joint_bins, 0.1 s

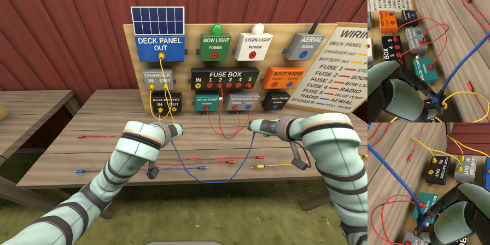R joints 28 44 3 137 80 -107 0, 470 -254 216, 59 -32 -74, 46 89 -1, 2, tips 13 29 104, 13 50 106, 5 38 53. L joints 48 13 -30 133 62 -141 34, 451 54 216, 57 34 -74, -51 86 1, 2, tips 14 -29 105, 14 -49 106, 6 -37 53. Torso joints 232. Base. Head 0 36. Camera 152 1 561, 72 0 -70, 0 -100 0

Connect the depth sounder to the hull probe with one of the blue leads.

128 128 127 128 128 128 129 0 128 128 128 128 128 128 128 128 128 128 128 128 128 128 128 128 0 128 128 128 128 128 128 128 128 128 128 135 105 128 128 128
